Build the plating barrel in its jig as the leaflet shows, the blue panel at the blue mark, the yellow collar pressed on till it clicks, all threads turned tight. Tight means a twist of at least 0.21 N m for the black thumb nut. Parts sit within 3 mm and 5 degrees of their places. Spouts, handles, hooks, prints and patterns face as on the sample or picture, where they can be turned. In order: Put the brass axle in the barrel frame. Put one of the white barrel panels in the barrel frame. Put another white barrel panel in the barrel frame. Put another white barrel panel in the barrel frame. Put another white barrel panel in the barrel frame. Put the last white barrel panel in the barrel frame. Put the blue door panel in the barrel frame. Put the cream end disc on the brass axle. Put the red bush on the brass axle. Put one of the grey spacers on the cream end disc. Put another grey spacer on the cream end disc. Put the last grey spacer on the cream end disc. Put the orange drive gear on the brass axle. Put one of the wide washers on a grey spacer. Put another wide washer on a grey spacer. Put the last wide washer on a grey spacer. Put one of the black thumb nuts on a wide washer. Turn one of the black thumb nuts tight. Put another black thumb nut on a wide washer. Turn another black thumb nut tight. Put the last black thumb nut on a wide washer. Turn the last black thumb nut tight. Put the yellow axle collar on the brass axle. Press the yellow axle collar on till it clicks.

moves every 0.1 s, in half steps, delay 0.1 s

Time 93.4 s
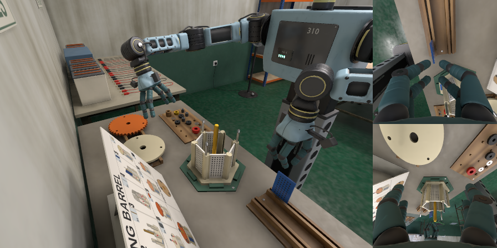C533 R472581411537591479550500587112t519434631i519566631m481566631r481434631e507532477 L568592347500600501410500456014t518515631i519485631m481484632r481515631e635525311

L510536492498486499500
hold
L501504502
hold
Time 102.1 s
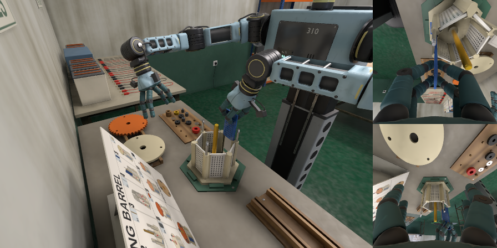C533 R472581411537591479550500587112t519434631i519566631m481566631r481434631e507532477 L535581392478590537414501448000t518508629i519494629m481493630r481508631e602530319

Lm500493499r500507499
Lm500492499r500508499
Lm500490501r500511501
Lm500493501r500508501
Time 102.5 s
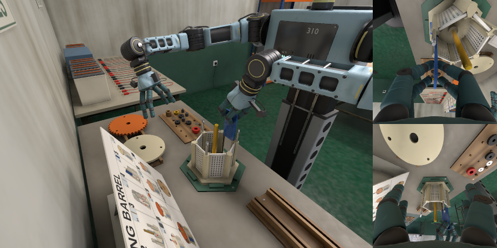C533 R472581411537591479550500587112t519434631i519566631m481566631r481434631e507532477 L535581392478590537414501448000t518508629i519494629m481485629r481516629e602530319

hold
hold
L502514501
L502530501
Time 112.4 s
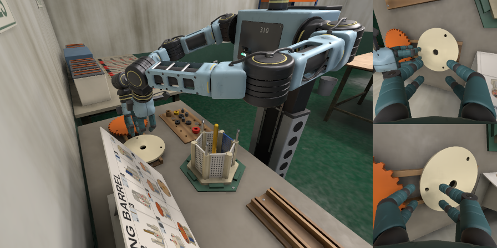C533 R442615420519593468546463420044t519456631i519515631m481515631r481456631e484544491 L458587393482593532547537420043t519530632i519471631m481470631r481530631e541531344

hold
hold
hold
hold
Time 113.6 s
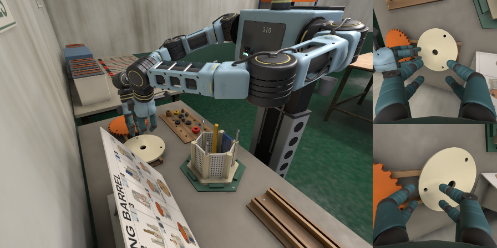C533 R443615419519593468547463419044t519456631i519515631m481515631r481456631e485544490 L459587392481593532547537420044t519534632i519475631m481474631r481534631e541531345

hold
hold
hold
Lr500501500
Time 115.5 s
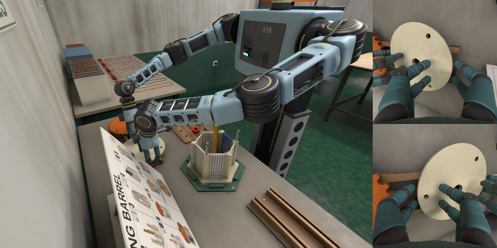C533 R444623418519593468547463419043t519456631i519515631m481515631r481456631e486548486 L459620391481593532547537420044t519544632i519485631m481484631r481544631e540546354

R509500490i500501500 L496514514
R509500488i500502500 L493502519
R509500490i500504501 L494500517
R508500492i500505501 L494500515t500499499
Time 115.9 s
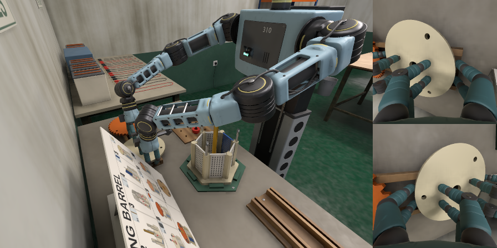C533 R445623416519593469546464419045t519454631i519515631m481515631r481454631e486548485 L458623393481593532547537420045t519547631i519485631m481485631r481547631e539547358

R506498493500498500500t500503500i500505502r500503501 Lt499496499r500496500
Rt500506500i500500501m500501501r500507501 L498500508500500500500t499492499i500499500r500492500
Rt500510500i500498500r500510501 L500500506t499489500r500488500
Rt500513500i500497499m500502502r500514500 Lt500487500i500498500r500485499
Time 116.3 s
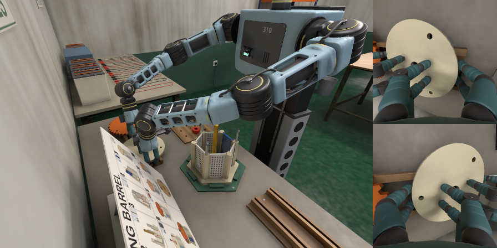C533 R445623416519593469547464419049t519453631i519518632m481515631r481452631e486548484 L457623393481593532547537420046t518547630i519485631m481485631r481547631e539547359

Rt500515500i500497499r500517500
R508492494 L502492507
R510480492t500503500i500497499m500499499r500503500 L502480509t500499501i500501501m500502500r500498501
R513466491500500500500i500496499m500497499r500504500 L502464509t501498502i500503501m500503500
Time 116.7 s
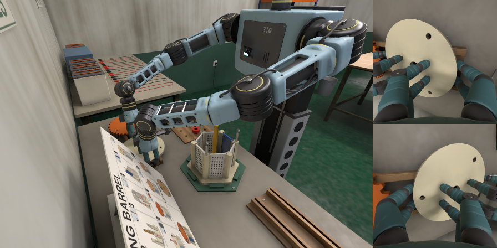C533 R444623416519593469547463420046t519455631i519517631m481516632r481454631e486547485 L458622393481593532547537420046t518546630i519484631m481484631r481546630e539547358

R515450489t500503500i500494498m500496497r500505499 L507450506t501496502i500503501m500504499r500496502
R519438490t500507501m500497498r500509499 L514438504t501492502i500503501r500491502
R526426488t499510501r500512499 L521426499t500487501m500501500r500486502
R532418488t499512501i500499500m500501501r500514500 L528416497t500485500i500501499r500482500
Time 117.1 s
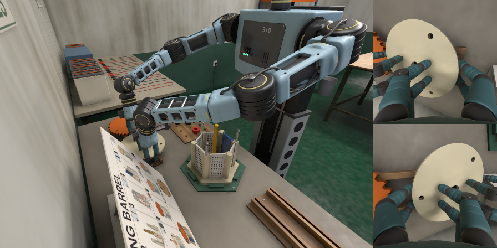C533 R446616416518593469547464419043t519453631i519513630m481513629r481453630e485544489 L459615393481593532547537420047t519548632i519485632m481486631r481548632e540543352

R539410485t500504500i500504501m500503502r500503501 L532410496500500500500
R541406484t501505500i500507502m500505503r500505502 L536406497
R544404482t501507500i500509503m500506504r500508503 L536404497i500501498m500499500r500497498
R544404482t501512500i500509503m500506503r500513502 L538406497i500502498m500500499r500497498
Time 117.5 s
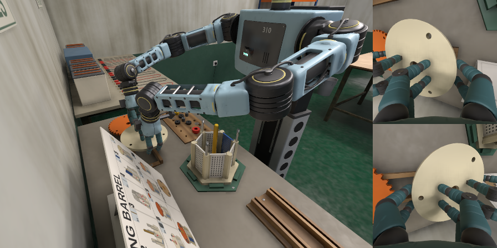C533 R451602414518593469547464419049t519451631i519516631m481516631r481451631e483538495 L464601391481593531547537420045t519544632i519483632m481485631r481545632e544536342

R546406481t500517500i500501501m500504502r500518501 L540408496i500503497r500497497
R553410481t500520500i500496499m500499500r500520500 L545410493i500504498r500495498
R559416478 L552414491i500504499m500499500r500492499
R569424474t499502500i500491497m500492496r500502498 L561424489i500504501m500498501r500489501
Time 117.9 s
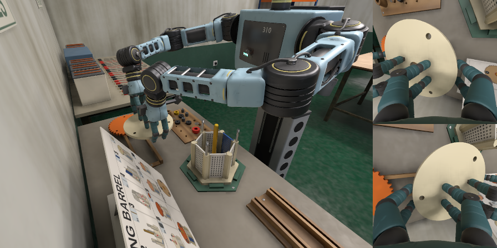C533 R458585412518593469547464419048t519456631i519521633m481521634r481456632e482533498 L471585389481593531547536420044t519546631i519486629m481485630r481548629e549530335

R577436472t498500500r500500497 L567436488500498500500
R582450472i500495498r500499496 L572448486i500498502r500494503
R584462472501498498500t499507501i500496498r500505498 L577462483i500498502m500500502r500493504
R586474471t500514501i500497499m500497498r500512500 L581474482m500501502r500492504
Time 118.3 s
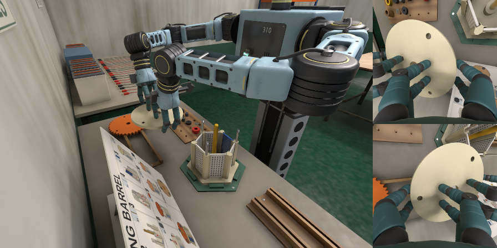C533 R468577408518593469547464419048t518449630i519514630m481515631r481449629e482530498 L481576386481593531547537420044t519544632i519484631m481483631r481545631e558526327

R588482471t501520501 L584484480m500501500r500492503
R590490470498498499500t501508501 L584492480i500500501m500502499r500491501
R592494470t502512500 L584496480i500501500m500503498r500491499
R592498470t501515499r500510500 L583498482i500500499m500501499r500501497
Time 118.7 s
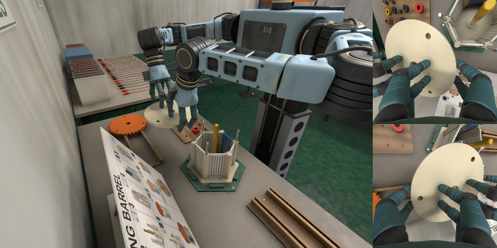C533 R481574404519593469548464420046t519451631i519513630m481513629r481451629e482530496 L495574381480593531547537420044t519545632i519484632m481484632r481545633e570525320

R592498470t501520499 L585500483501500498500i500501498m500501499r500506496
R592498472t500523498r500509500 L585500483i500501497r500506495
R590500472t499525498i500496499 L585500483i500500498m500499500r500503496
R592500472 L583498482i500499500m500497501r500496499
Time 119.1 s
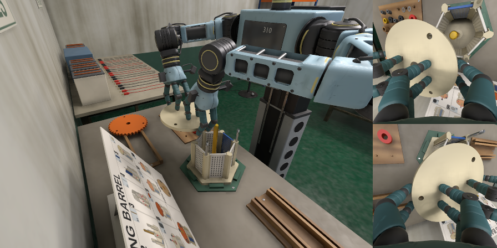C533 R495574400519593469548464420044t520455630i519516631m481513629r481454629e481530492 L508574377480593531547537420046t519548631i519486630m481486630r481551629e584525316

R590502472 L583498482m500495502r500493502
R588502473 L579498483
R581504473t500497501r500506500 L572500486i500500502m500500501r500492504
R568506478t499495502r500507500 L558502490i500500501r500489504
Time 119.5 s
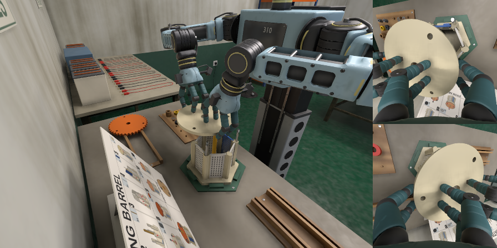C533 R508575395519593469548464420044t519457630i519517631m481513629r481455629e482531486 L522575373481593531547537420048t519548631i519485630m481483632r481550629e598524314

R550510484t499495502r500509500 L542508496i500500501m500504499r500488503
R531510492t499501502i500499500 L525510500m500506498r500485502
R517506496t500509501i500503501r500515500 Lm500508497r500484500
Ri500505502 Lm500509497r500483499
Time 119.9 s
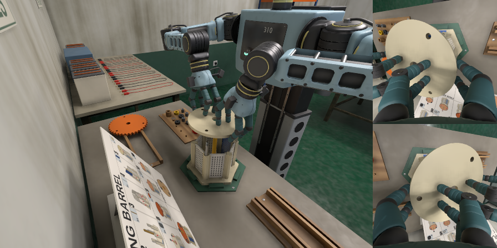C533 R516576393519593469548464420047t518449632i519512629m481513629r481450629e482531482 L529576371481593531548537420044t519545632i519484631m481484631r481545632e605524315

hold
hold
Ri500502501 Lm500499501r500500498
Ri500501501 L500498508i500501500m500498501r500499497
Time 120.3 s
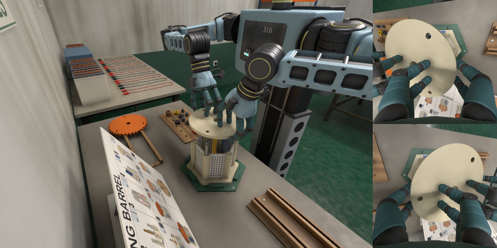C533 R516576393519593469548464420047t518451632i519514630m481513629r481451629e482531482 L529576371481593532548537420044t519545632i519484631m481486630r481545632e606524315

Ri500500501 Lm500497502r500500497
Li500501500m500495503r500496498
Ri500499500 Lm500494503r500494499
Lr500491501
hold
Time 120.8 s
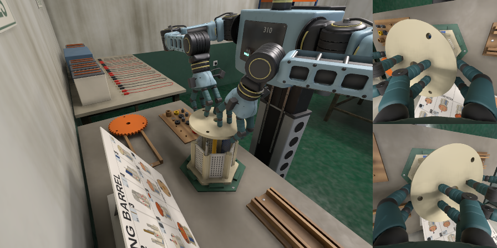C533 R516576393519593469548464420047t518451632i519514630m481513629r481451629e482532482 L529576371481593532548537420044t519545632i519485631m481483632r481546630e606524315

R505500497 L500500508
R505506497498498501500 L500506508498498499500
R503514497498496501500 L500514508498496499500
R503518497 L500518508
R505520497 L500520508
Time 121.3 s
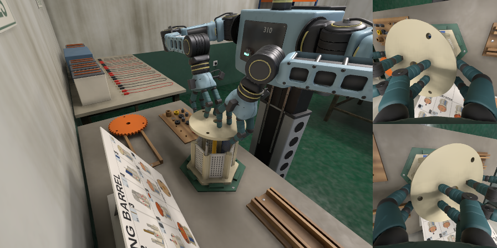C533 R516578393519593469549463421047t518451632i519514630m481513629r481451629e482533483 L529578371480593531549537421044t519545632i519485631m481482633r481546630e606524315

R504514499 L500514508
L500508508
hold
hold
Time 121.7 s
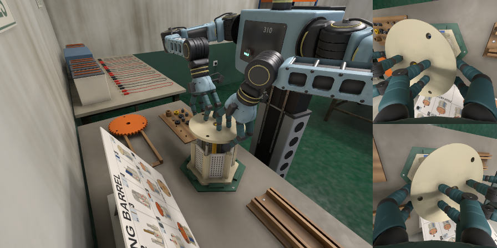C533 R516581393520593469549463421047t518451632i519514630m481513629r481451629e482534483 L529580371480593531549536421044t519545632i519484631m481482633r481546630e606525315

hold
R505504497500500500500 L498506508
R504510499 L497512510501500498500
R504516499 L497518510
R504518499 L499518510m500506497r500497502
R507518498 L500518508m500507496r500496503
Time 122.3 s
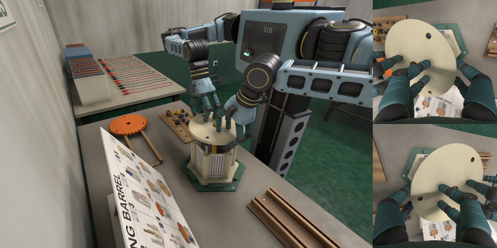C533 R516583393520593469549464421047t518451632i519514630m481513629r481451629e482535483 L529582371481593531549537421044t519545632i519485631m481482633r481546630e605526315

R507518498 L500518508m500507496r500493504
Lm500507496r500491503
L498506508r500489501
Li500499500m500502500r500489499
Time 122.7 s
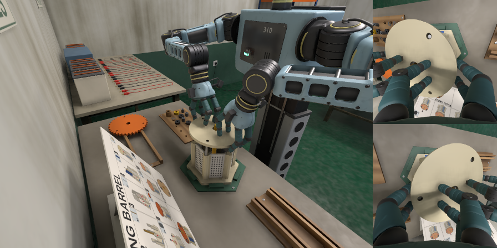C533 R516585393520593469549464421047t518451632i519514630m481513629r481451629e483536483 L529585371481593531549536421044t519545632i519485631m481488629r481546633e605526315

hold
hold
Li500500501m500492504r500498497
R505504497 L500504508m500491505r500500497
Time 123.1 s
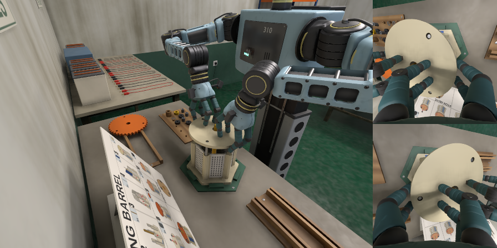C533 R516586393520593469549464421047t518451632i519514630m481513629r481451629e483536483 L529585371481593531549536421045t519545632i519484631m481489628r481546632e605526315

R505516497 L500516508i500501501m500489505r500501497
R504528499 L500528508m500489504r500497498
R504534499 L498536508m500491503r500494500
R504536499 L498538508i500500499m500496501r500491501
